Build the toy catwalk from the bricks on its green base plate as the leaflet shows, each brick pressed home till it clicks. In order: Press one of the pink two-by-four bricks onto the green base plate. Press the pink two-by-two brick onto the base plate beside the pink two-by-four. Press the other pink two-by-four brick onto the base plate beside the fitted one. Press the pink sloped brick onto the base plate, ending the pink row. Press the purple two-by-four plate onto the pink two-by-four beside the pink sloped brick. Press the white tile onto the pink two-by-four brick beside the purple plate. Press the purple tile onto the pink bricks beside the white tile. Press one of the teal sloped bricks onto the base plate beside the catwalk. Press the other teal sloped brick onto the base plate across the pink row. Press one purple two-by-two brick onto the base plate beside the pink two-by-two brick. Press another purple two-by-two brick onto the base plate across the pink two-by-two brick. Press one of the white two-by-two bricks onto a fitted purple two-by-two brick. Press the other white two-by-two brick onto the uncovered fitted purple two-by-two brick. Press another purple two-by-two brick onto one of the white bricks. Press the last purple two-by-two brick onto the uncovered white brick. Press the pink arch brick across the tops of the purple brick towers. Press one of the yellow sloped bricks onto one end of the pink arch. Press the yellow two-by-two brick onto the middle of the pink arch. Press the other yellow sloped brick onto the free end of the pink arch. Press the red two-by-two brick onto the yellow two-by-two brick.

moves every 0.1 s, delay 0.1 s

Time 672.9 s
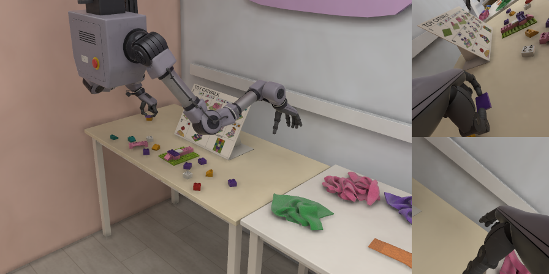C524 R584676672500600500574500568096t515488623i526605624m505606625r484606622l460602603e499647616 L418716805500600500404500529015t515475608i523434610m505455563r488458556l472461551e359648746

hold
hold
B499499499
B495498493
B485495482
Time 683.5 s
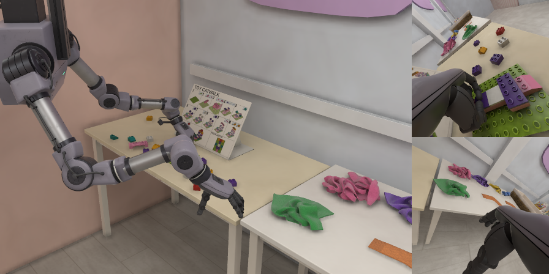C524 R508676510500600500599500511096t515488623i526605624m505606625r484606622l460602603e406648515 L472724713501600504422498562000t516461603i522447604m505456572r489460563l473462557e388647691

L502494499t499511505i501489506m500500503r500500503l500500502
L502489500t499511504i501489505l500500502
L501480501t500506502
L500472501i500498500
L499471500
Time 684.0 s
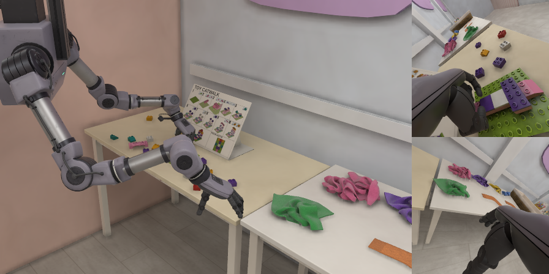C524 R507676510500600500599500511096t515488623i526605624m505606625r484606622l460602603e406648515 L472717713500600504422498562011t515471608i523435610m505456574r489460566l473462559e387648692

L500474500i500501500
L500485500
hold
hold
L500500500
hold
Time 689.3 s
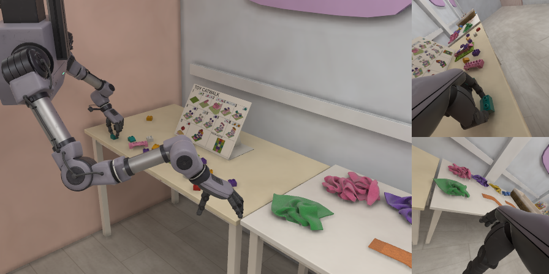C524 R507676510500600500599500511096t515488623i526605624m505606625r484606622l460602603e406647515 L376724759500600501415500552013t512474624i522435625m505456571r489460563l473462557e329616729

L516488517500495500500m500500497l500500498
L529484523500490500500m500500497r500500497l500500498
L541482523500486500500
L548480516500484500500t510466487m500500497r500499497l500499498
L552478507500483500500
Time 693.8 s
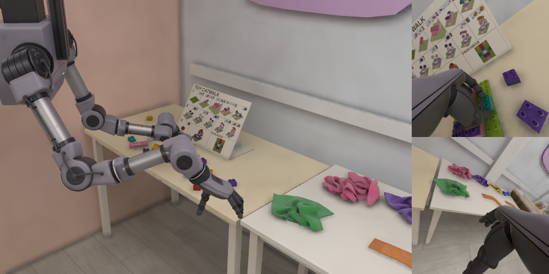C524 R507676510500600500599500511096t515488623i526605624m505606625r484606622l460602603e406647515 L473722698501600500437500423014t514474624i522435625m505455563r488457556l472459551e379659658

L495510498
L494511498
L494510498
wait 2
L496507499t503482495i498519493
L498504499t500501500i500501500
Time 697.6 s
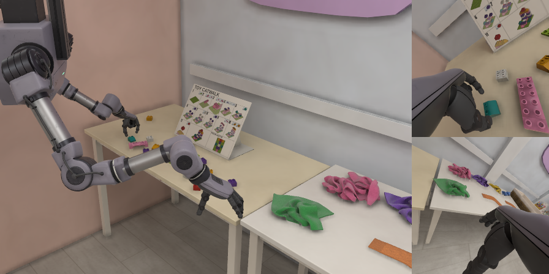C524 R507676510500600500599500511096t515488623i526605624m505606625r484606622l460602603e406647515 L399718753500600500437500422030t515485624i523422625m505457574r489460566l473462559e315630713

L500516498t500496500
L499512499t500496500i500504500
L499506500501500500500i500504500
Lt500497500i500504500
Lt500497500i500504500
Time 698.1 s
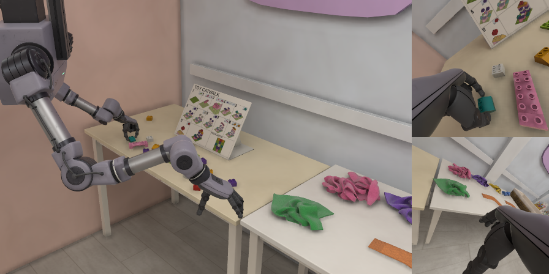C524 R507676510500600500599500511096t515488623i526605624m505606625r484606622l460602603e406647515 L399724752500600500437500422021t515478624i523429625m505457574r489460566l473462559e316636708

Lt500497500i500504500
Lt500496500i500504500
Lt500495499i499505499
Lt502481495i499518494m500500498r500500498l500500499
Lt503469489i497529487m500500497r500500497l500500497
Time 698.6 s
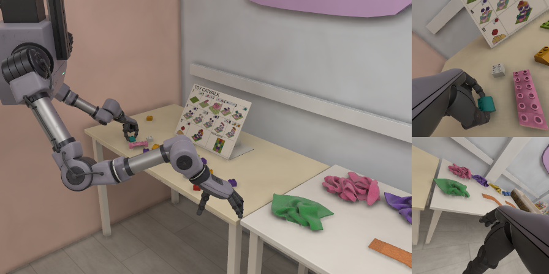C524 R507676510500600500599500511096t515488623i526605624m505606625r484606622l460602603e406647515 L399724752500600501437500422015t515475624i522433626m505457574r489460566l473462559e316636708

L501498499t504466486i497532484m500500497r500500497
L502488493t505465486i497533484m500500497r500500497l500500498
L506478486t508466487i497533484m500500497r500500497l500500498
L522476482t510467487m500500497r500500497l500500498
L540480481m500500497r500499497l500500498
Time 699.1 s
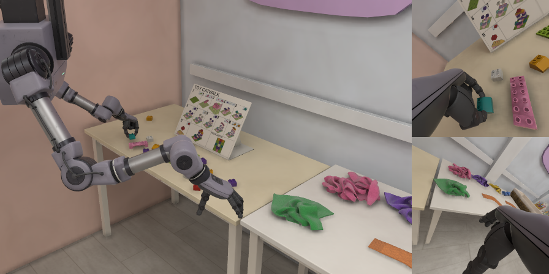C524 R507676510500600500599500511096t515488623i526605624m505606625r484606622l460602603e406647515 L401718749500600501437501422012t510473623i522435625m505457569r489460561l473462555e315633710

L553485481
L556489484t510466486m500500497r500499497l500499498
L556493486
L557496487
L558499485m500499498r500499499l500499499
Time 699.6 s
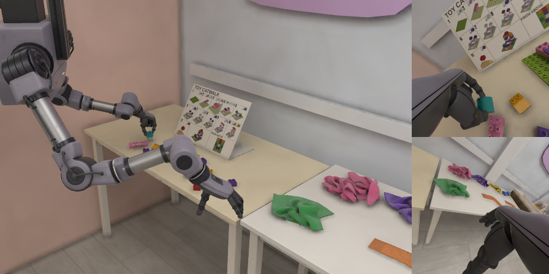C524 R507676510500600500599500511096t515488623i526605624m505606625r484606622l460602603e406648515 L428712740500600500437500422013t512473624i522435625m505457565r488458556l473461552e331648701

L556501483
L553505479501500500500
L549508475
L537512469
L523515466
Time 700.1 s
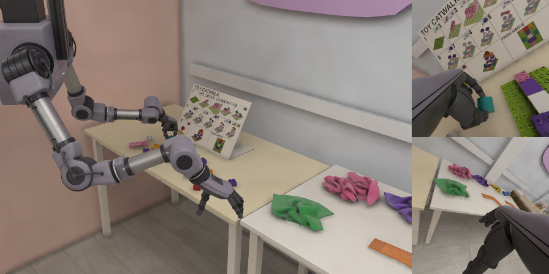C524 R507676510500600500599500511096t515488623i526605624m505606625r484606622l460602603e406648515 L455714729500600501437500422013t512473624i522435625m505456563r488458556l472460552e361659684

L506516468
L497513475t510466486m500499500l500499499
L495507487
hold
L500500501
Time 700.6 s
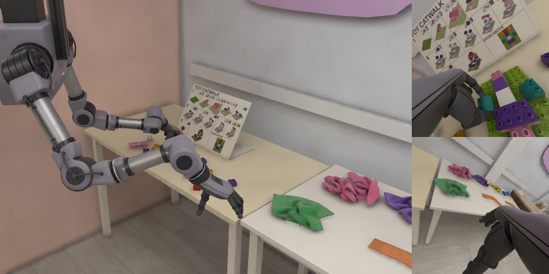C524 R507676510500600500599500511096t515488623i526605624m505606625r484606622l460602603e406647515 L458720717500600501437501422014t515474624i522435625m505455563r488458556l472460551e365661672

hold
hold
hold
L499502499500501500500
L498504499500502500500
L498505499
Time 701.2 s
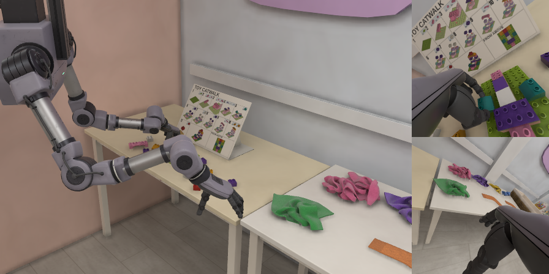C524 R507676510500600500599500511096t515488623i526605624m505606625r484606622l460602603e406647515 L457721717500600501437501423014t516474624i522435625m505455563r488458556l472459551e365661672

L499504501
hold
L499500501
L499500499
L500501498
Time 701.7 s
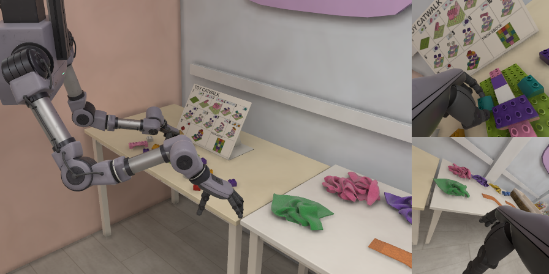C524 R507676510500600500599500511096t515488623i526605624m505606625r484606622l460602603e406647515 L457722717500600501436501423014t516474624i522435625m505455563r488458556l472459551e364661672

L502501499
L503501501
L501501501
L499502500
L497505499
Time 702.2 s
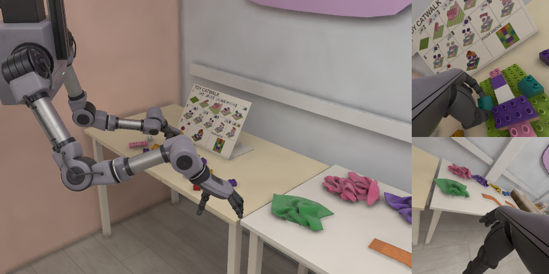C524 R507676510500600500599500511096t515488623i526605624m505606625r484606622l460602603e406647515 L457722717500600501436501423014t516474624i522435625m505455563r488458556l472459551e365661672

L496507498
L495509497
L495511497
L495510497
L494509497
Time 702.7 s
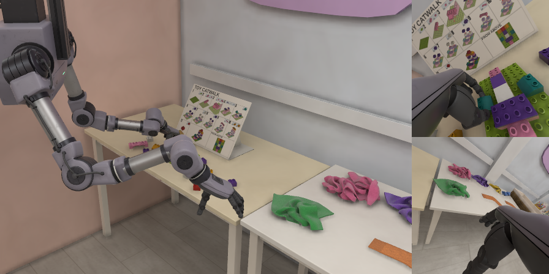C524 R508676510500600500599500511096t515488623i526605624m505606625r484606622l460602603e406647515 L457723717501600501436502423014t516473624i522434625m505455563r488458556l472459551e364661672

Lt505466486
hold
Lt504474491i498526490
L496506498t502491498i499509498
L498504499t501500500i500501500
L499502500t500501500i500500499
L500501500500500501500t500501500
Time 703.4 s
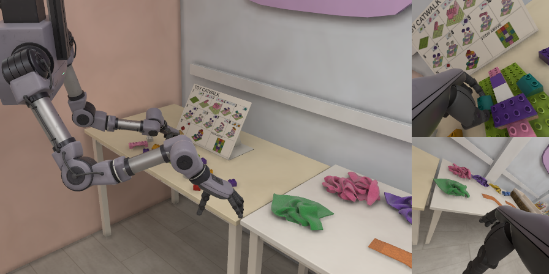C524 R507676510500600500599500511096t515488623i526605624m505606625r484606622l460602603e406648515 L457723717500600501436501423016t515474624i522432626m505455563r488458556l472459551e364661672

L500499500t500501500i500500499
L501496500t500503500i500498500
L500485500t501508500i501494501m500501503r500501503l500501502
L500473500t500510500i501490501m500502507r500502506l501502505
L500469500t500507500m500502507r500502506l501503505
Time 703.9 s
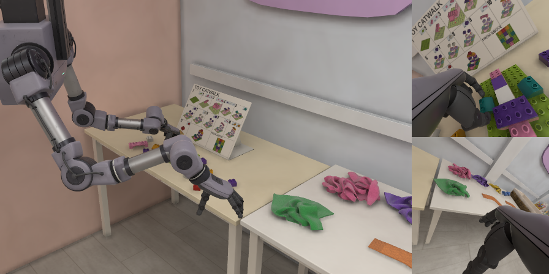C524 R507676510500600500599500511096t515488623i526605624m505606625r484606622l460602603e406648515 L457719717500600501436501423024t516480624i523427625m505455565r488458557l472460552e364661672

L500474500i500497500m500500506r500501506l500502505
L500486500m500500504r500500504l500501504
Lm500500503r500500503l500500503
Lm500500502
L500500500
hold
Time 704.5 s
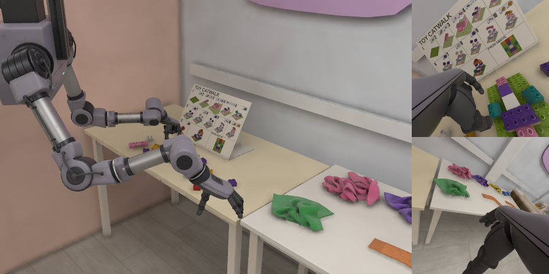C524 R507676510500600500599500511096t515488623i526605624m505606625r484606622l460602603e406647515 L457711717500600501436501423031t515486624i523422626m505457574r489460566l473463559e363661673

Lt500502501i500496501m500500505
Lt499511501i501487501m500498521
Lt500520501i502482501m500477542
Lt500522499i502478498m500445544
Lt500516498m500447527
Lt500507498m500464508
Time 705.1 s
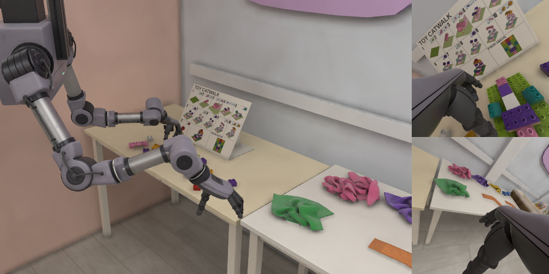C524 R507676510500600500599500511096t515488623i526605624m505606625r484606622l460602603e406647515 L457711717500600501436501423084t515508624i526398626m505420624r489460566l473463559e363661673

Lm500483499
Lm500492499
hold
B503497497
B510489488
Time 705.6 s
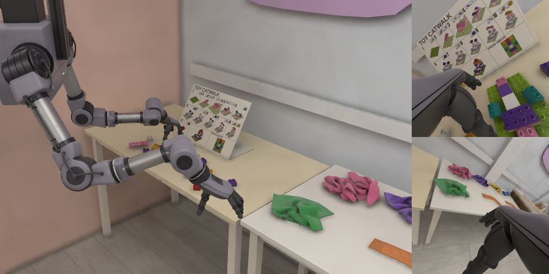C524 R507676510500600500599500511096t515488623i526605624m505606625r484606622l460602603e406647515 L457711717500600501436501423096t515512623i526395625m505394625r489460566l473463559e363661673

B520477476
B529466465
B535458459
B538455455
B535458458
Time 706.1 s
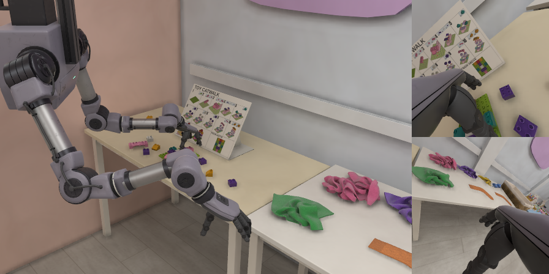C524 R511676479500600500600500501096t515488623i526605624m505606625r484606622l460602603e410648498 L484710690500600501428501431096t515512623i526395625m505394625r489460566l473463559e382661660

B530465464
B521475474
B511488486
hold
hold
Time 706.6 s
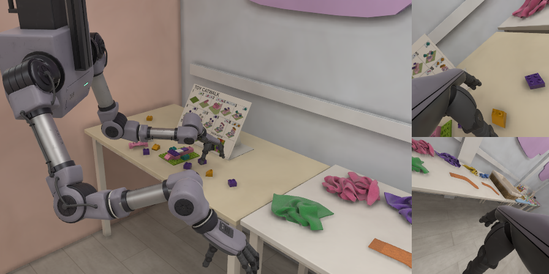C524 R512676450500600500600500491096t515488623i526605624m505606625r484606622l460602603e413647477 L506711663500600501421501438096t515512623i526395625m505394625r489460566l473463559e404661641

hold
hold
hold
hold
hold
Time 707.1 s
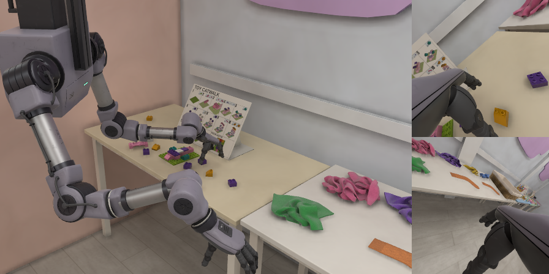C524 R512676452500600500600500491096t515488623i526605624m505606625r484606622l460602603e413647477 L505711664500600501422501438096t515512623i526395625m505394625r489460566l473463559e404661641

L508501491500504500500t500493502i500502501m500503500
L517502481500508500500t500490501i499506501m500506500
L525502472500513500500t500487501i499509501m500509500
L529503469499515500500t500489500i499510500m500510500
L530505467499516500500t500490500i499510499m500510500
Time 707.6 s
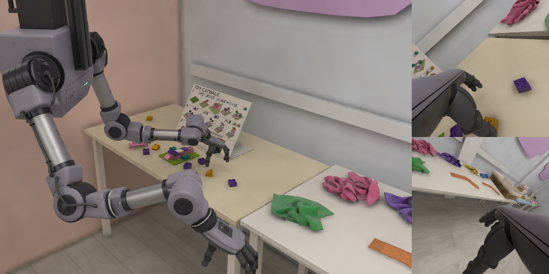C524 R512676452500600500600500491096t515488623i526605624m505606625r484606622l460602603e413647477 L512711656500600501414501449082t515500625i525404626m505401625r489460566l473463559e408661637

L530507467499516500500t500490500i499510499m500511500
L528508469500515500500t500493500i499509500m500511500
L523509474500513499500t500495500m500511500
L517511481500509499500t500496500i499506500m500505500
L511512488499506500500m500504500
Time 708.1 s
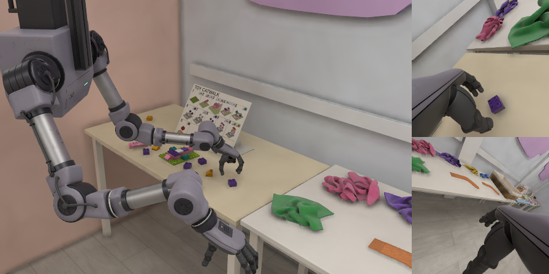C524 R512676452500600500600500491096t515488623i526605624m505606625r484606622l460602603e413648477 L526716641500600501404500473055t515488625i524418626m505419625r489460566l473463559e421658628

L505508494499503500500i500501500
Lt501488499i500506500m500508499r500500498l500500499
Lt500500499i500501500m500501500r500500501l500500501
Lt500502500r500500501l500500501
hold
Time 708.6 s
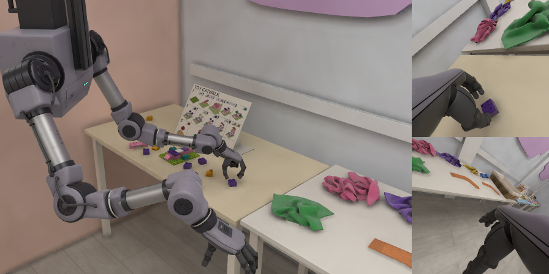C524 R512676452500600500600500491096t515488623i526605624m505606625r484606622l460602603e413647477 L528718638500600500403500477044t515482624i523423625m505423625r489460565l473463559e425656626

hold
hold
hold
L500500501
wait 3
L499507499500499500500t500496500i500503500m500503500
L499514498t500495500i500505500m500505500
L499516498500499500500t500495500m500505500
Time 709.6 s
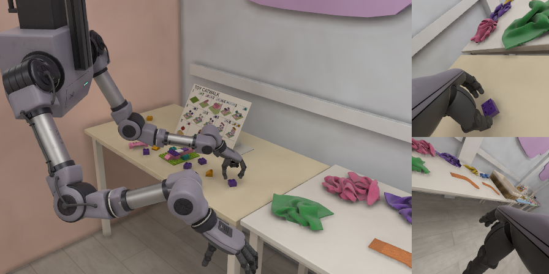C524 R512676452500600500600500491096t515488623i526605624m505606625r484606622l460602603e413647477 L528719639500600500403500476048t515485624i523422625m505422625r489460566l473463560e425656626

L500511499t500496500i500505500m500505500
L500506500t500496500i500505500m500505500
L500502500t500496500i500505500m500505500
Lt500496500i500505500m500505500
Lt500496500i500505500m500505500
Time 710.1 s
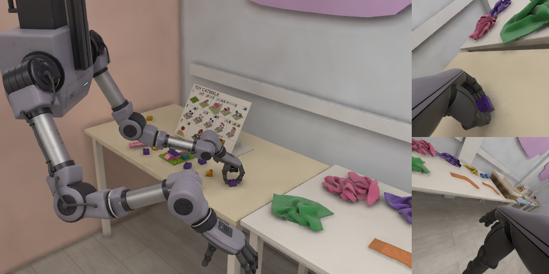C524 R512676452500600500600500491096t515488623i526605624m505606625r484606622l460602603e413647477 L527724638500600500403500475032t515478624i523430625m505431625r489460566l473463560e426656625

Lt499500500i500505500m500505500
Lt500492498i500503499m500503499l500500499
Lt502477493i499508497m500508496r500500497l500500498
Lt504464487i499514495m500514493l500500497
L500498501t504464486i499517494m500516492r500500497
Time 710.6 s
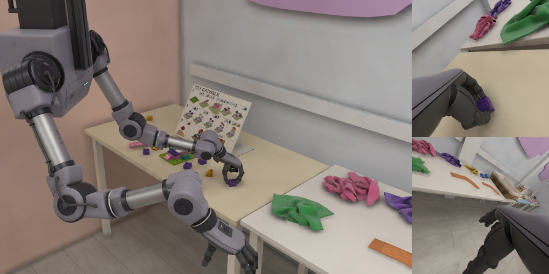C524 R512676452500600500600500491096t515488623i526605624m505606625r484606622l460602603e413647477 L527724638500600500403500475027t515476624i522434625m505434625r489460565l473463559e426656625

L497489505500498500500i499518494m500518492r500500497l500500498
L493479512500497500500l500500498
L484477526500495500500r500500497l500500498
L477481539501493500500r500499497l500500498
L472487545500492500500
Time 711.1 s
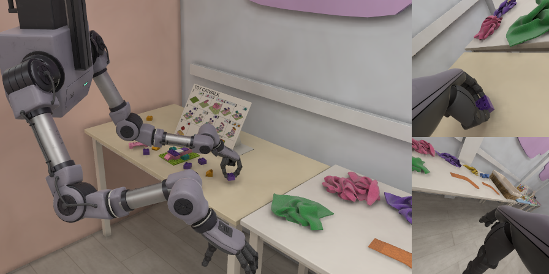C524 R512676451500600500600500491096t515488623i526605624m505606625r484606622l460602603e413647477 L524717643500600500404500471025t515474624i522434625m505434625r489460560l473463555e421658629

L471490547500492500500r500499497l500499498
L471493547500492501500
L471495548500492501500
L472496548500492500500r500499499l500499498
L472497547500492500500
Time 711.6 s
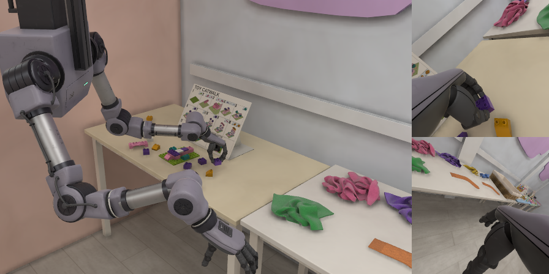C524 R512676452500600500600500491096t515488623i526605624m505606625r484606622l460602603e413647477 L510712668500600500410500457025t515474624i522434625m505434625r488458556l473462553e406659648

L471499547500492501500
L471500547500492501500
L471501548500492500500
L472502547500492500500
L474503542500493500500
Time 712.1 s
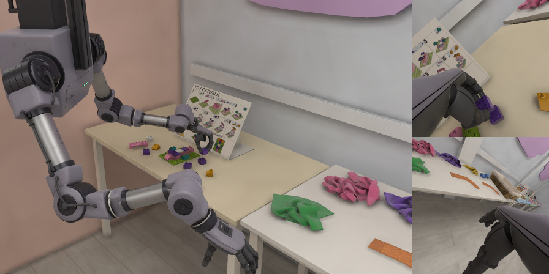C524 R512676452500600500600500491096t515488623i526605624m505606625r484606622l460602603e413647477 L495712693500600500417500445025t515474624i522434625m505434625r488458556l472461551e394653668

L477505537500494500500
L482508529500496500500
L487509521
L494506510501499500500
hold
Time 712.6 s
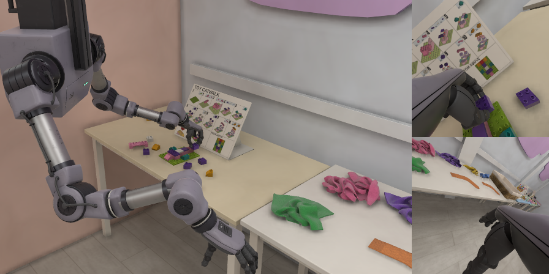C524 R512676452500600500600500491096t515488623i526605624m505606625r484606622l460602603e413647477 L484715710500600499422500438025t515474624i522434625m505434625r488458556l472461551e387645680

L500500500
hold
L500501500
L499505499499500500500
L498509497
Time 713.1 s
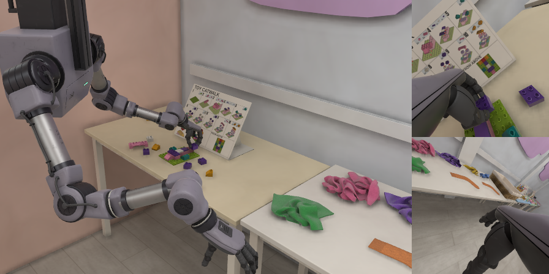C524 R512676452500600500600500491096t515488623i526605624m505606625r484606622l460602603e413647477 L484715711500600500422500437025t515474624i522434625m505434625r488458556l472461551e387645680

L498513498
L499515500
L500511501
L500505501
L500502502
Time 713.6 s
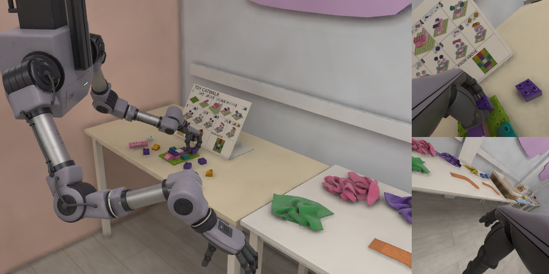C524 R512676452500600500600500491096t515488623i526605624m505606625r484606622l460602603e413647477 L483721710500600499422499437025t515474624i522434625m505434625r488458556l472461551e388648676

L500501502
L499500500
L498500499
L499501499
L500502500
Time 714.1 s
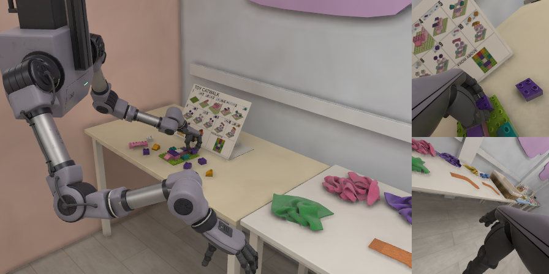C524 R512676452500600500600500491096t515488623i526605624m505606625r484606622l460602603e413647477 L483722711500600500422500437025t515474624i522434625m505434625r488458556l472461551e388648676

L500504499t505465486i498518494r500499500l500499500
L498507499
L497509498
L496510498
L496508497499500500500
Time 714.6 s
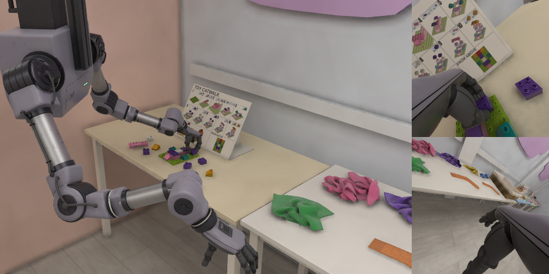C524 R512676452500600500600500491096t515488623i526605624m505606625r484606622l460602603e413647477 L483723711500600500422500437025t515474624i522434625m505434625r488457556l472460551e388648675

hold
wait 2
L497506498t503481495i499509498m500509497
L498504499t500501500i500501500m500501500
L499502499i500499500m500499500
L499501500
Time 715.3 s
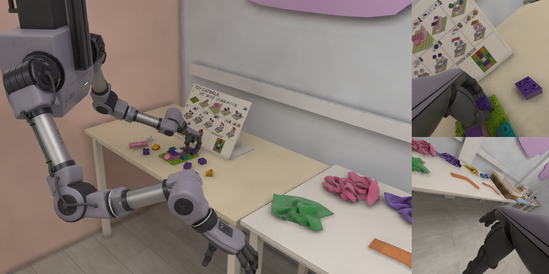C524 R512676452500600500600500491096t515488623i526605624m505606625r484606622l460602603e413648477 L483723711500600499422500438027t515475624i522433625m505434625r488457556l472460551e388648676

Lt500500499i500499500m500499500
L500497500i500499500
L500487499500499500500t500504500i500495500m500496500
L500476496500497500500t500508501i501491500m500491500r500502504l500501504
L498477485500491500500t500509501i501491500m500489500r500501505
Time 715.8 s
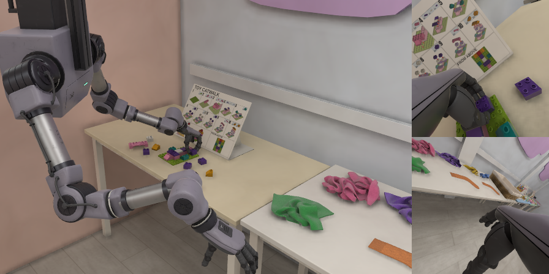C524 R512676452500600500600500491096t515488623i526605624m505606625r484606622l460602603e413648477 L483721710500600499422499437032t515478624i523430625m505431625r488457556l472460551e387647677

L496484473500486500500t500505500m500493500r500501505l500501505
L495492464500483500500m500498500r500501505l500501504
L495497463500482500500r500501504l500501504
L496499463500481500500r500501504
L496502463500482501500r500501502
